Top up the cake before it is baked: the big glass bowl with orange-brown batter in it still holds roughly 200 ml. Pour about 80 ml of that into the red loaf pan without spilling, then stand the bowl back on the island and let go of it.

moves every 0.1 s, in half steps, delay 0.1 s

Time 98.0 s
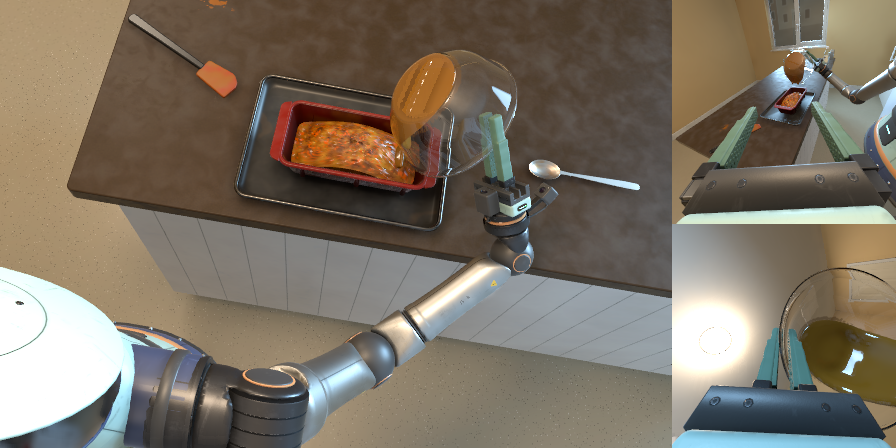C568 R565697377471429564457570557010e524753298 L395687364595516528528504404080e323741320

Re494500508
Re494500508
Re494502508
Re494502508
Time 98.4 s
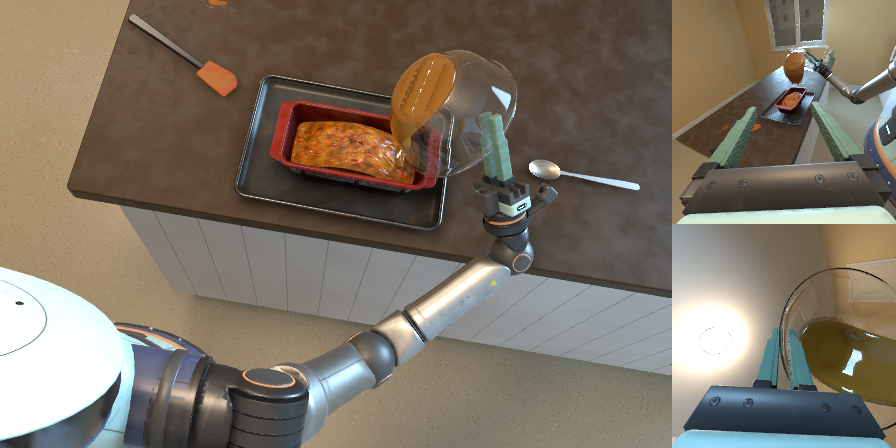C568 R565697377471429564457570557010e524753298 L395687365595516528528504404080e323741320

Re494502508
Re494500508
Re494500508
R509500497507500513500e491502510
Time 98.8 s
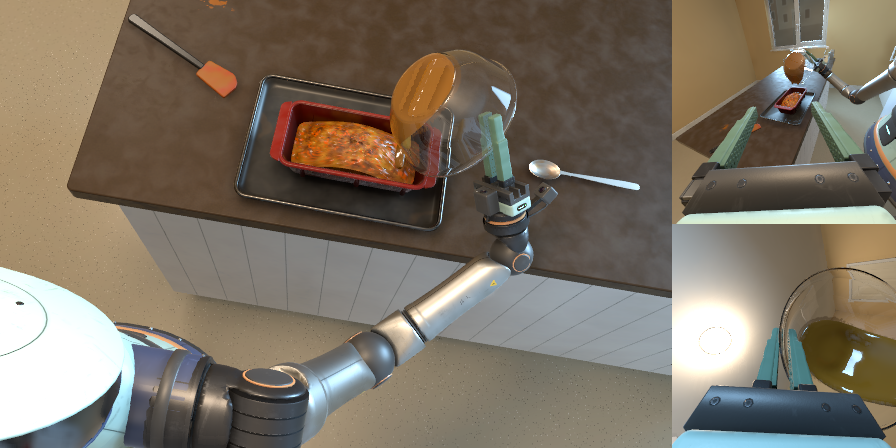C568 R565697377471429564457570557010e524753298 L395687364595516528528504404080e323741320

R525510493508500523500e485504512
R526512495508500523500e485504512
R518506496506500517500e489504510
R504494499505500507500e494502508
